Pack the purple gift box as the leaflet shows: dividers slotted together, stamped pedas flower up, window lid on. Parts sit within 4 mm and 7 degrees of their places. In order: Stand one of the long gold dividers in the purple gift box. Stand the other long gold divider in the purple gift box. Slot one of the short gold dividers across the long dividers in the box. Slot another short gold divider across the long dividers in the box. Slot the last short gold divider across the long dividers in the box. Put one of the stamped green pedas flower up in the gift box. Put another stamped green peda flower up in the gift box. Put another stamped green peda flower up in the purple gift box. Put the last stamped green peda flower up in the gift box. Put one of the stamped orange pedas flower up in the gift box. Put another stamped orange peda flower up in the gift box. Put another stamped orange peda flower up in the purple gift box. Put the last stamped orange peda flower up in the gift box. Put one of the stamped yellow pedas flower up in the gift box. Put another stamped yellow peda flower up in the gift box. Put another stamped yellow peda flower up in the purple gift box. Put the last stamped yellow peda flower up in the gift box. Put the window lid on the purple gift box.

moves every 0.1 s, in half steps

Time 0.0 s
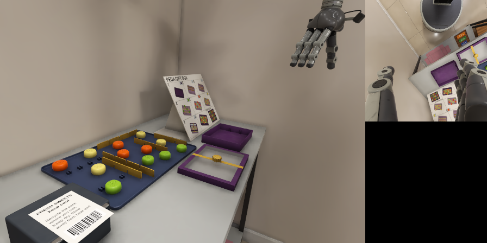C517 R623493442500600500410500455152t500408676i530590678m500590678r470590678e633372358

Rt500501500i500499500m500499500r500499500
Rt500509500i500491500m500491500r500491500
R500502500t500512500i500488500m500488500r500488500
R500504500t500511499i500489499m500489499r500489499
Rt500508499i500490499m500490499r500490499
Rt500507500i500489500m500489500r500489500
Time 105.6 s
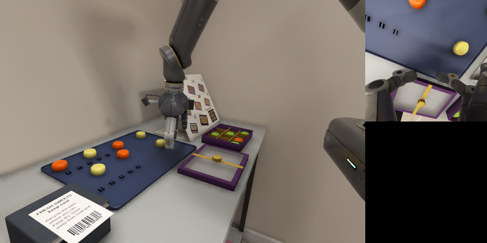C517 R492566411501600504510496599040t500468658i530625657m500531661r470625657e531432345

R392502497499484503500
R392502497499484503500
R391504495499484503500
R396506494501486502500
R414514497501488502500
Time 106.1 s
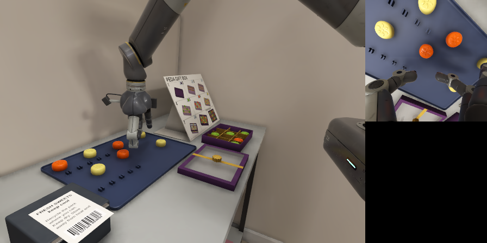C517 R462567409500600504495496600040t500468658i530625657m500531661r470625657e520446346

R437520499498490501500
R467512500
hold
hold
R503500501501500502500
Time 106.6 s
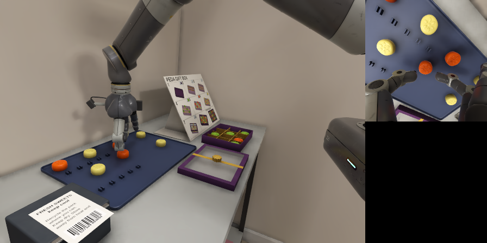C517 R453570409500600503490497599040t500468658i530625657m500531661r470625657e517453349

hold
hold
R500500500500494500500t500501500m500499499
R500502500500488500500t500503499i500498502m500496498r500497502
R500504500500486500500t500501500i500501500m500499500r500500501
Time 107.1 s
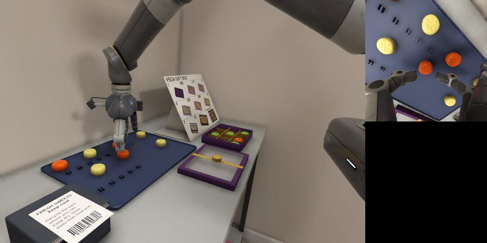C517 R453570409500600503486497599038t500468658i530624657m500530660r470624657e517453349

R500504500500486500500t500502499i500498501m500497499r500499501
R500504500500486500500t500500501i500500499m500500501r500502499
R500504500500486500500i500501499
R500504500500486500500
R500504500501486502500
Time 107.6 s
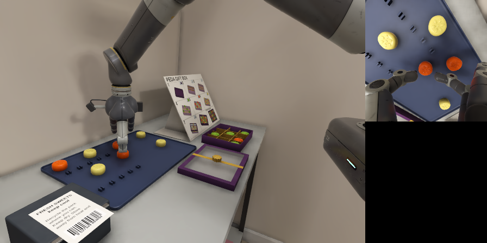C517 R453572409499600503472497596036t500469658i530622660m500529660r470625657e518452350

R500504500501486502500
R500504500500486500500
R501504502500486500500
R501504502500486500500
R502504499500486500500
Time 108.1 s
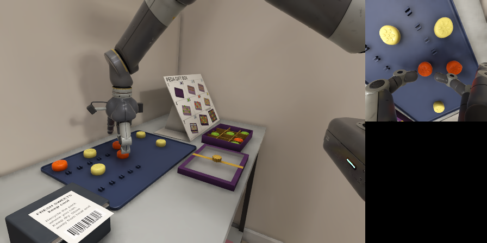C517 R453573409498600504459496591036t500469658i530623658m500529660r470625657e518452352

R499504498500486500500
R500504500500486500500
R500504500500486500500
R500504500500486500500
R500508500500488500500t500504500i500501499m500496500
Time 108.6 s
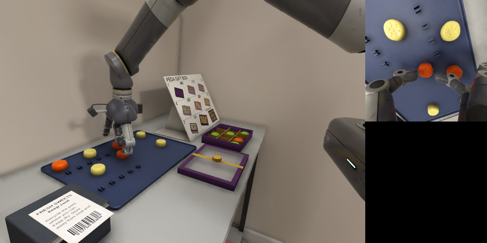C517 R453574409498600503447496585036t500469658i530623658m500529660r470625657e519452354

R500516500500492500500t500505500m500495500
R500524500500496500500m500495500
R500518500t500504500i500502498m500495500
R502510499t500499499m500499500
Rt500501498i500501499m500496499r500498502
